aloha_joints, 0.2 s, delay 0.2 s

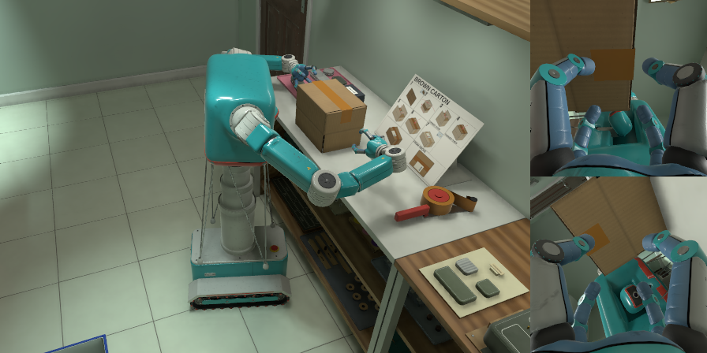R joints 53 56 -40 81 -36 78 -7, 480 -182 142, -23 94 -27, -91 -30 -27, 67, tips 0 -40 123, 40 0 123, 0 40 123, -40 0 123. L joints -15 65 11 123 -25 51 -40, 341 286 168, 31 -95 5, 66 25 71, 66, tips 0 40 123, 40 0 123, 0 -39 123, -39 0 123. Torso joints 349. Base. Camera -42 -1612 1112, 8 78 -61, 100 -9 2
[-0.257, 1.136, 0.190, 2.146, -0.430, 0.884, -0.701, 0.52, 0.000, 0.040, 0.123, 0.040, 0.000, 0.123, 0.000, -0.039, 0.123, -0.039, 0.000, 0.123, 0.920, 0.978, -0.703, 1.420, -0.634, 1.354, -0.123, 0.53, 0.000, -0.040, 0.123, 0.040, 0.000, 0.123, 0.000, 0.040, 0.123, -0.040, 0.000, 0.123, 0.349, 0.000, 0.000, 0.000]

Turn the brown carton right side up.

[-0.249, 1.097, 0.138, 2.114, -0.470, 0.915, -0.738, 0.53, 0.000, 0.041, 0.123, 0.040, 0.000, 0.123, 0.000, -0.039, 0.123, -0.040, 0.000, 0.123, 0.817, 0.725, -0.617, 1.462, -0.645, 1.265, -0.521, 0.53, 0.000, -0.040, 0.123, 0.040, 0.000, 0.123, 0.000, 0.040, 0.124, -0.040, 0.000, 0.123, 0.350, 0.000, 0.000, 0.000]
